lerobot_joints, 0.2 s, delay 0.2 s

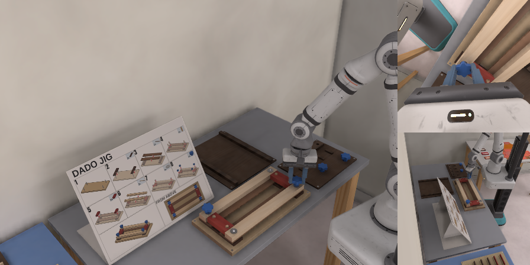R joints -30 10 138 0 32 67, 350 171 931, 0 0 -100, 60 80 0, 33. Torso joints 492. Base. Camera -525 1032 1922, 73 -40 -55, -50 -87 -4
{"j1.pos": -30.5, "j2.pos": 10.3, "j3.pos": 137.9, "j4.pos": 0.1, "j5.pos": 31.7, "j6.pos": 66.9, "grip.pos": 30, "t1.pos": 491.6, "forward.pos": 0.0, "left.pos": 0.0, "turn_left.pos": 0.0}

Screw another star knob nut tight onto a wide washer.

{"j1.pos": -30.8, "j2.pos": 10.3, "j3.pos": 137.9, "j4.pos": -0.3, "j5.pos": 31.6, "j6.pos": 120.2, "grip.pos": 0, "t1.pos": 491.6, "forward.pos": -0.2, "left.pos": 0.0, "turn_left.pos": 0.0}
